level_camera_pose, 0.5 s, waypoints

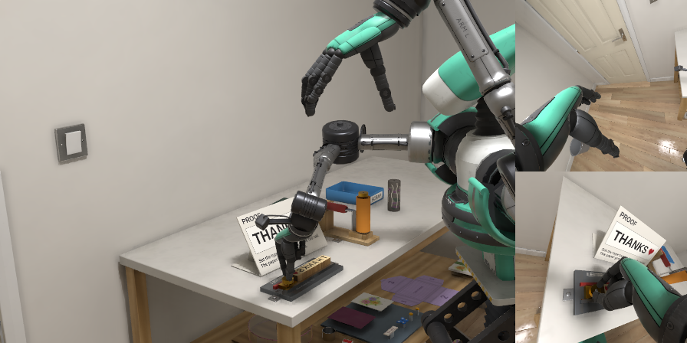R 46 604 1347, 1 100 0, -32 0 95, 2, tips 16 35 125, 16 60 126, 6 44 74, -10 40 66, -21 39 59. L 132 142 914, -1 100 0, 100 1 -4, 96, tips 15 12 123, 21 -106 124, 4 -106 125, -13 -107 122, -28 -104 102. Base. Camera 652, -1 25 97, 100 4 0
R512651587501600500468500595002t500500500i500500500m500500500r500500500l500500500 L533536478499600500600501496096t500500500i500500500m500500500r500500500l500500500 B500500500

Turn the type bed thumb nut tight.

R511650587500600500406500535001t499500500i500499500 L533535479
